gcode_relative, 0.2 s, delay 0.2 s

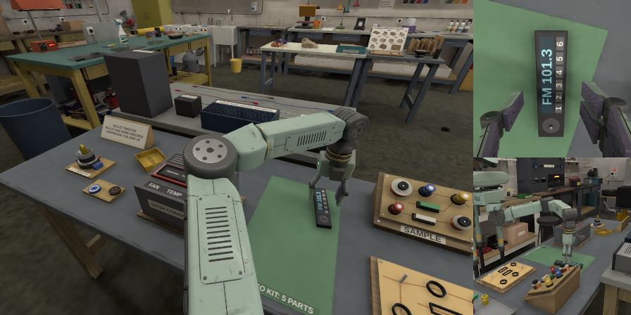R 793 -72 55, 0 0 -100, 12 -99 0, 69. Base. Camera 239 28 545, 78 26 -58, 32 -95 0

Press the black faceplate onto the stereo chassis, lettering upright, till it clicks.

G91 G1 X-0.3 Y0.4 Z-11.8 A0.0 B0.0 C0.0 S60.8
